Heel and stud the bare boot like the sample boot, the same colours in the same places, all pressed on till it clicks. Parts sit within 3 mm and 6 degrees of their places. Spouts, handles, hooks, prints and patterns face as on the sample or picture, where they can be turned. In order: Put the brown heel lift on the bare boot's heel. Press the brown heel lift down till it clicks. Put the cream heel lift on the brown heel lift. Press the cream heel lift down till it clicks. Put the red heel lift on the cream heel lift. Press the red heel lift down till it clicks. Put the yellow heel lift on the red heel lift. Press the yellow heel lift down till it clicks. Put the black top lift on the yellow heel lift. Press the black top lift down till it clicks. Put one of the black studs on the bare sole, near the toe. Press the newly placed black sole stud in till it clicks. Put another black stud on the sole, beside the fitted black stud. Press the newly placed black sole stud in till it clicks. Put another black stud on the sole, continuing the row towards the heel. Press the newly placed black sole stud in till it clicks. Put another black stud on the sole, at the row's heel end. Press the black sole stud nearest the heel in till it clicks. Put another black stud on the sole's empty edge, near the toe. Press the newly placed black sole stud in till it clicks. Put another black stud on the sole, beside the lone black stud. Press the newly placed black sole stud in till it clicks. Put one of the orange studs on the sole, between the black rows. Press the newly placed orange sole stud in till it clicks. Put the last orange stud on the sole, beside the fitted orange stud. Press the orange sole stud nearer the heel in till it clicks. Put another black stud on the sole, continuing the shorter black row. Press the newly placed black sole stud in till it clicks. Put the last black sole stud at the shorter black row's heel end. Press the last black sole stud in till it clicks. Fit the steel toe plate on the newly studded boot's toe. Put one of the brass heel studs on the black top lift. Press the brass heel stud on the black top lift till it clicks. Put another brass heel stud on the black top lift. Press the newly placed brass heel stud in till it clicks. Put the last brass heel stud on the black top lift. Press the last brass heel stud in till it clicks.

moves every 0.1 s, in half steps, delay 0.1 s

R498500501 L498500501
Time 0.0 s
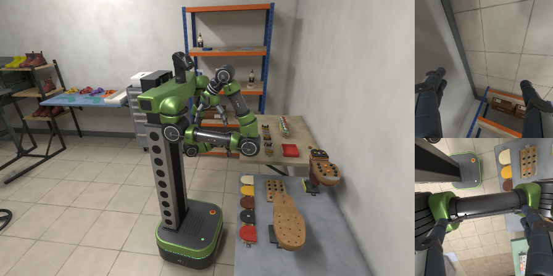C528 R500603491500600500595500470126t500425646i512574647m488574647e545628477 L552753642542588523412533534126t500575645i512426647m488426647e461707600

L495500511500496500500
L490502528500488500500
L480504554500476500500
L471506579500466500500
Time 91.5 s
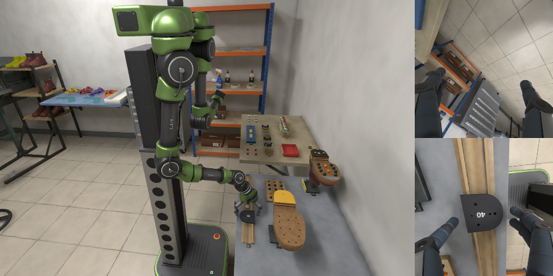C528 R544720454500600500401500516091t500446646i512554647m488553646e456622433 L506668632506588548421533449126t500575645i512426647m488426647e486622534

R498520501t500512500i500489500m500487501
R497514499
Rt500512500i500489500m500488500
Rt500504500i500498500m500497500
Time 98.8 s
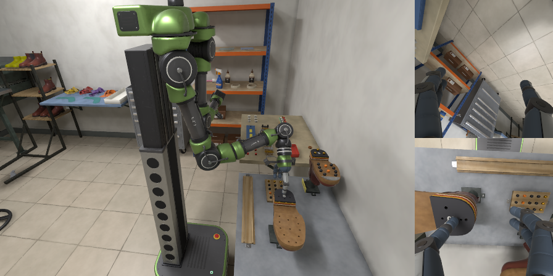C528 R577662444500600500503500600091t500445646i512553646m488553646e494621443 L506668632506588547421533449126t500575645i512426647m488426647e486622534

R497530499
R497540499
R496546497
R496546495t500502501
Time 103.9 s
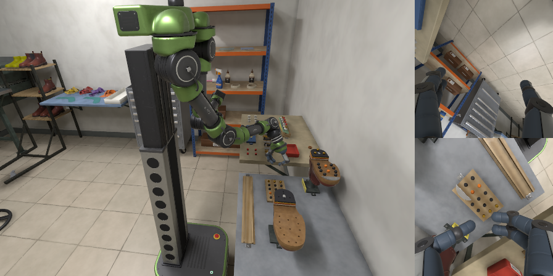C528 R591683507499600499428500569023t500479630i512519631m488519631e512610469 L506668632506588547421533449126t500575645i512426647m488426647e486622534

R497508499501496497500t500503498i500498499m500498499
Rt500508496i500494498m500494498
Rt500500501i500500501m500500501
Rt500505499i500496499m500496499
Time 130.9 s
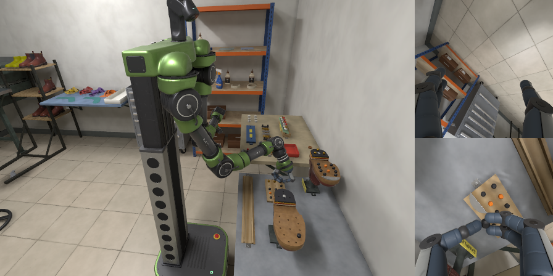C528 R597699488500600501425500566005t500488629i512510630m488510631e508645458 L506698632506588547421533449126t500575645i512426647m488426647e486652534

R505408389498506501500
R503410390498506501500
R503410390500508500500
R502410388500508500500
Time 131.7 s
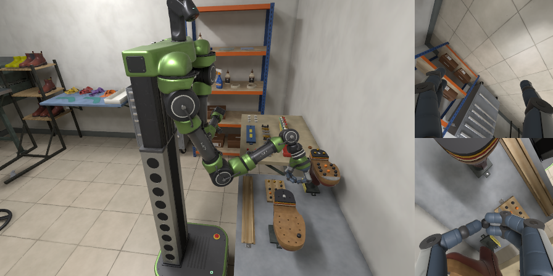C528 R598668449500600500430500572005t500488629i512510630m488510631e508646445 L506698632506588547421533449126t500575645i512426647m488426647e486652534

R470452371500508500500
R460466369500508500500
R453478367500506500500
R446488368498506501500
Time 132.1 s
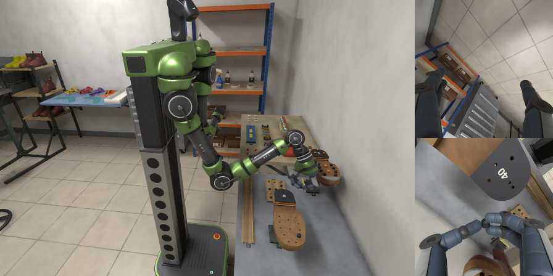C528 R594660427500600501433499575005t500488629i512510630m488510631e506647438 L506698632506588547421533449126t500575645i512426647m488426647e486652534

R445494369498506501500
R444498372497508499500
R445500375
R448502385500506500500
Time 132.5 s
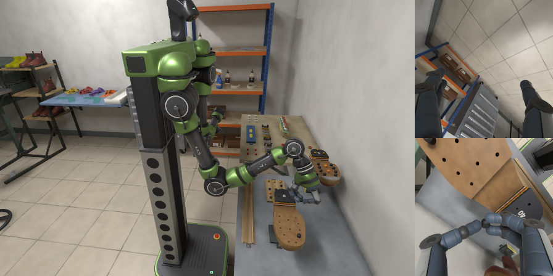C528 R585659406500600500436500577005t500488629i512510630m488510631e501649432 L506698632506588548421533449126t500575645i512426647m488426647e486652534

R454504398500506500500
R462508414
R468512433498504501500
R478518459
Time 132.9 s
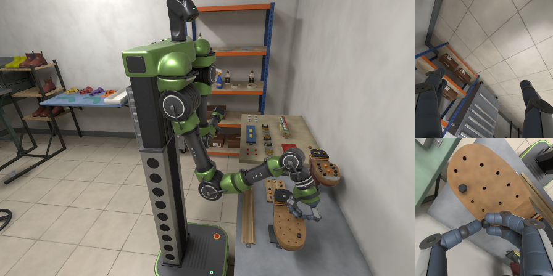C528 R578660389500600501438500579005t500488629i512510630m488510631e498649429 L506698632506588548421533449126t500575645i512426647m488426647e486652534

R488520479
R495516494
R497510499
hold
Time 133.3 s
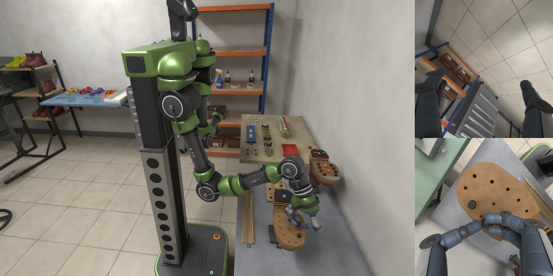C528 R576663385499600500439499579005t500488629i512510630m488510631e496650428 L506698632506588548421533449126t500575645i512426647m488426647e486652534

hold
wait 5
R499498503
hold
hold
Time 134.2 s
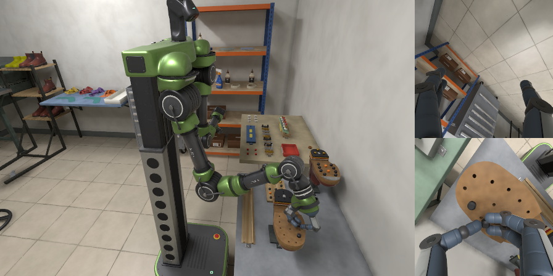C528 R576664385499600500439500579005t500488629i512510630m488510631e496650429 L506698632506588548421533449126t500575645i512426647m488426647e486652534

hold
R500504496
R504508489
R504512489
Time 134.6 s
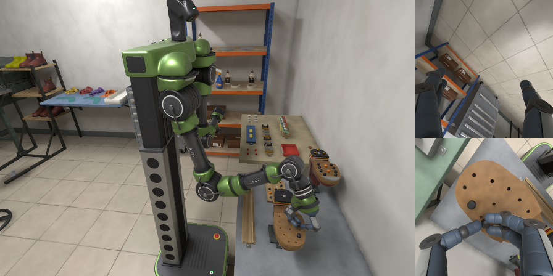C528 R577664385500600500439500579005t500488629i512510630m488510631e496650428 L506698632506588548421533449126t500575645i512426647m488426647e486652534

R501510493
R499510498
R497506499
R498506501
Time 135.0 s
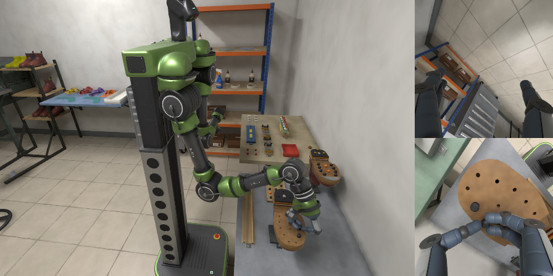C528 R577666384499600500439500579005t500488629i512510630m488510631e496650428 L506698632506588548421533449126t500575645i512426647m488426647e486652534

R498506501
Ri500499500m500498499
hold
R497502499
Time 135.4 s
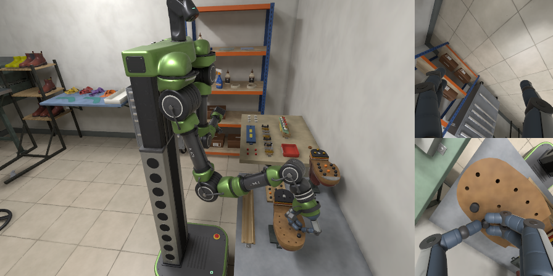C528 R577667384500600500439500579004t500489629i512510630m488510630e496650428 L506698632506588548421533449126t500575645i512426647m488426647e486652534

hold
hold
R498502501t500501500m500499500
R498504501t500499500i500499500m500500501
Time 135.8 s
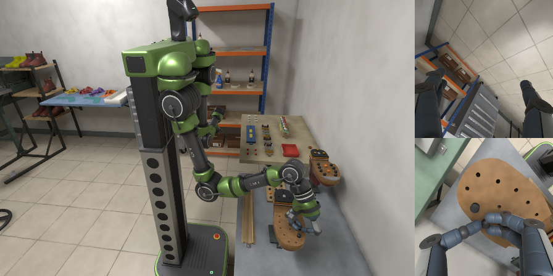C528 R577667384500600500439500579004t500489629i512510630m488510630e496650428 L506698632506588548421533449126t500575645i512426647m488426647e486652534

Rt500498500i500502500m500502500
Rt500497500i500503500m500503500
R498500501t500496500i500505500m500505500
R498496501t500496500i500505500
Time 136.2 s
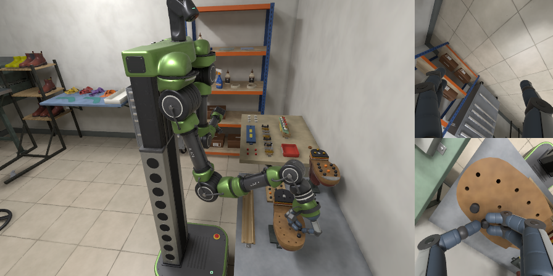C528 R577667384500600500439500579009t500486628i512512630m488512631e496650429 L506698632506588548421533449126t500575645i512426647m488426647e486652534

R498494501t500496501m500503500
R496488502502500499500t500494501i500504500m500504500
R492476506509500505500i500504500m500505500
R485466511516500510500i500504500
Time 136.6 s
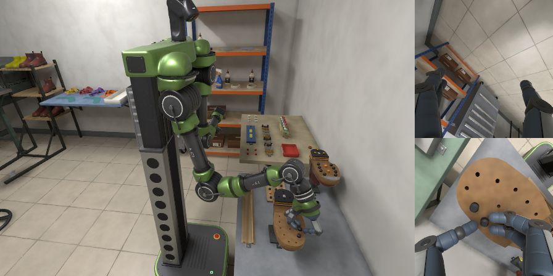C528 R577666385499600501439498579020t500480629i512517630m488517631e497650428 L506698632506588548421533449126t500575645i512426647m488426647e486652534

R481468520524500517500m500503500
R479478526528500522500
R483490521525500519500
R490500511518500514500
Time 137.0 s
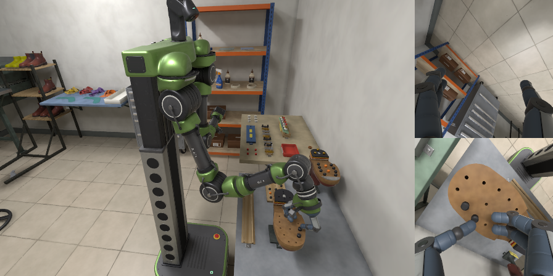C528 R574662388489598515440481578024t500479629i512520630m488520631e502648425 L506698632506588548421533449126t500575645i512426647m488426647e486652534

R495508503
R497514499
R499522498
R500530496
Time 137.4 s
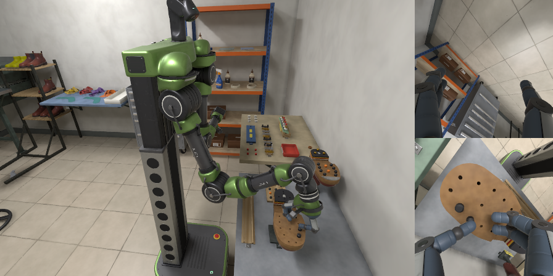C528 R574663389486597519441477577022t500480628i512520630m488520631e503647424 L506698632506588548421533449126t500575645i512426647m488426647e486652534

R502538495501500502500
R502540495t500496503
R499538498t500493506
Rt500490509
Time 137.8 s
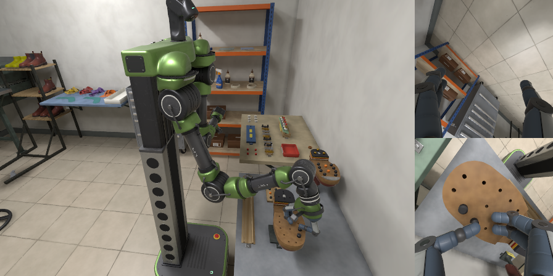C528 R575665387486597518441477577016t500487622i512520630m488520631e503647424 L506698632506588547421533449126t500575645i512426647m488426647e486652534

Rt500487511
Rt500484513
Rt500482514
Rt500479515
R492518506t500477515
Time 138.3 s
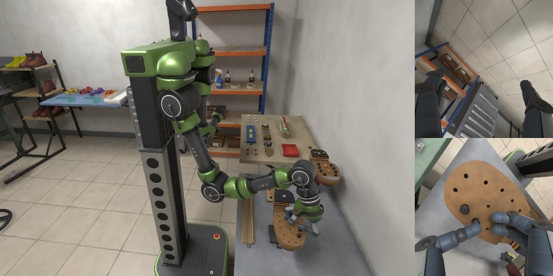C528 R575666387487598517441478578015t500488623i512520630m488520631e503647424 L506699632507588547421533449126t500575645i512426647m488426647e486652534

R489500510t500477514
R490488511497500499500t500477513
R491484509486500489500t500478510
R494484512480500485500t500497502m500499499
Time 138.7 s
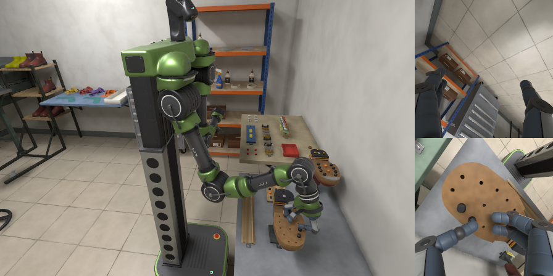C528 R574663388487598517441478578022t500481630i512520630m488520631e503647424 L506699632506588547421533449126t500575645i512426647m488426647e486652534

R499484521t500506497i500498500m500498499
R502484546492500493500t500512494
R506486577
R508490605t500502499i500498500m500498500
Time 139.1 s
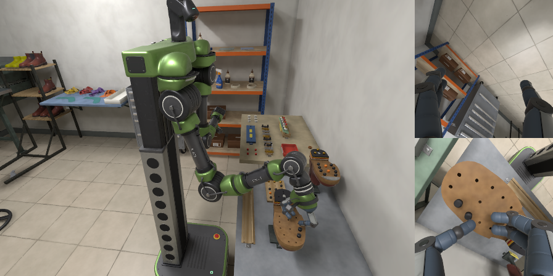C528 R574661393494599508440490579019t500482630i512519630m488518630e498649429 L506698632506588548421533449126t500575645i512426647m488426647e486652534

R511494625497500499500t500501500i500499500m500499500
R511498636t500499501i500499500m500499501
R512500643497500499500
R512500643499500498500i500499500
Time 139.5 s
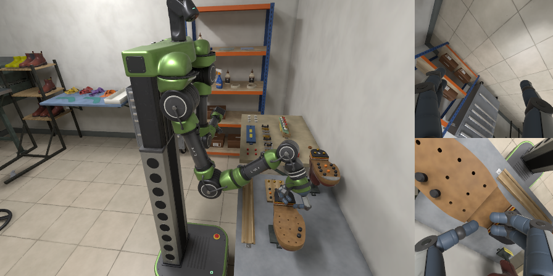C528 R576660413495600506440492579017t500483629i512517630m488517630e497650436 L506698632506588548421533449126t500575645i512426647m488426647e486652534

R512498643499500498500
R511500641499500498500
R511502641499500498500
R513512640499500498500
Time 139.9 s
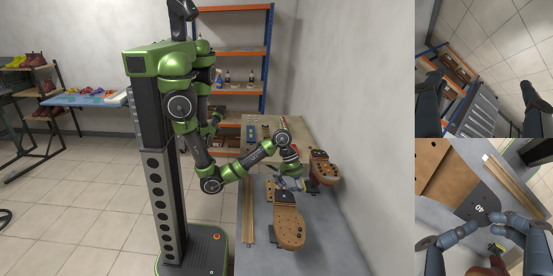C528 R579660437495600505440493579017t500483629i512517630m488517631e499650442 L506698632506588548421533449126t500575645i512426647m488426647e486652534

R512522638499500498500
R512540634499500498500
R511556625
R508574616499500498500
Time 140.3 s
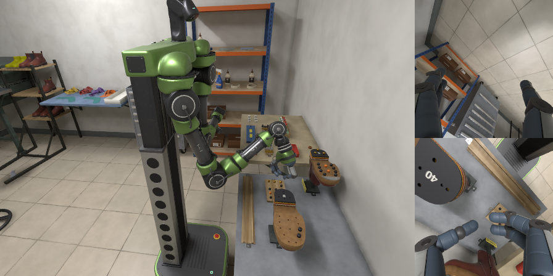C528 R581664460496600504440495579017t500483629i512516630m488517631e501649449 L506698632506588548421533449126t500575645i512426647m488426647e486652534

R508590605498500496500
R508602596
R506608588
R506612583501500497500
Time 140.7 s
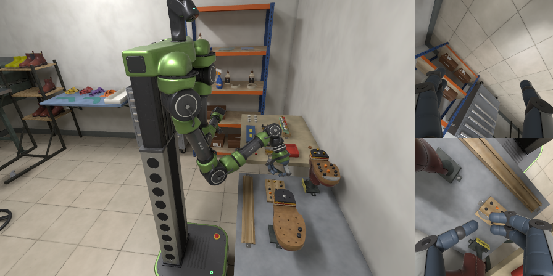C528 R583679477497600502440497580017t500483629i512516630m488517631e500648453 L506698632506588547421533449126t500575645i512426647m488426647e486652534

R505614582499500498500
R505614582498500496500
R505612580
R505606575
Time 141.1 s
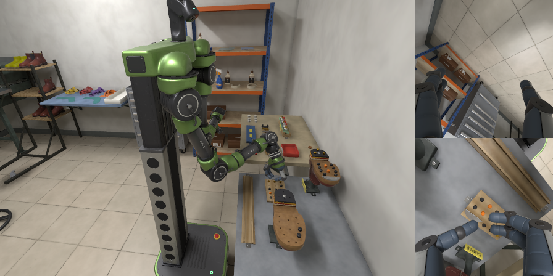C528 R584698491498600501439498580017t500483629i512516630m488517631e503646459 L506698632506588547421533449126t500575645i512426647m488426647e486652534

R504598564499500498500
R502586552
R503574539
R500558524501500497500
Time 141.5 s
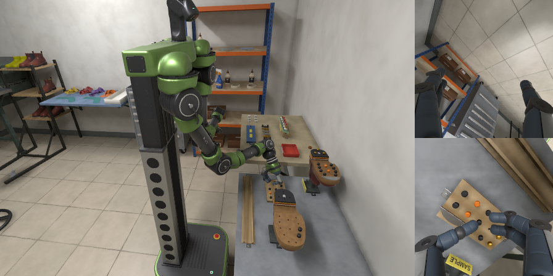C528 R586714502499600500440500580017t500483629i512516630m488517631e508642466 L506698632506588547421533449126t500575645i512426647m488426647e486652534

R499544512
R497528504
hold
R499504498
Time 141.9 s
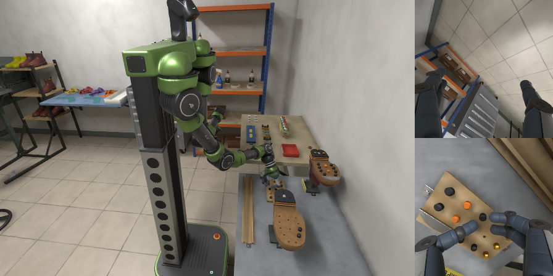C528 R586722504500600500440500580017t500483629i512516630m488517631e510641468 L506698632506588547421533449126t500575645i512426647m488426647e486652534

hold
hold
hold
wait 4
R499506494
